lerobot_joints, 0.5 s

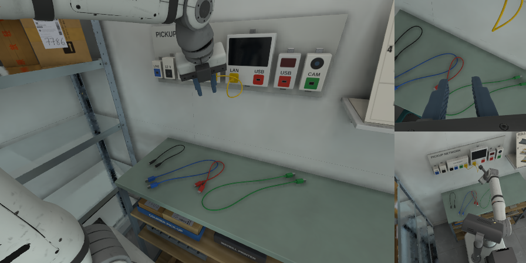R joints 10 -17 110 18 57 126, 466 -11 407, 53 17 -83, 56 -80 19, 30. Torso joints 469. Base. Camera 44 -264 549, 72 50 -49, 55 -83 -4
{"j1.pos": 9.7, "j2.pos": -16.9, "j3.pos": 110.0, "j4.pos": 18.0, "j5.pos": 57.3, "j6.pos": 126.4, "grip.pos": 27, "t1.pos": 469.5, "forward.pos": 0.0, "left.pos": 0.0, "turn_left.pos": 0.0}

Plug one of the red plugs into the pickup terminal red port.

{"j1.pos": 7.9, "j2.pos": -19.8, "j3.pos": 117.5, "j4.pos": 17.6, "j5.pos": 65.6, "j6.pos": 95.7, "grip.pos": 42, "t1.pos": 469.5, "forward.pos": 0.0, "left.pos": 0.0, "turn_left.pos": 0.0}
